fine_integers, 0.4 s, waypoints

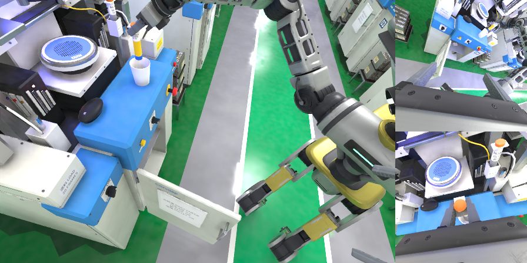R 457 -660 1087, 51 -50 -69, -70 -71 -1, 23. L 377 43 1167, 19 -76 -62, -72 -54 43, 110. Camera 655 -34 1436, -39 -46 -80, -85 52 11
45671,-65976,108690,24476,-10115,10444,2338,37738,4312,116658,21716,-8419,6468,11000

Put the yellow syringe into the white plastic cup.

45558,-65912,104741,24488,-10101,10447,937,37730,4326,116664,21716,-8418,6470,11000
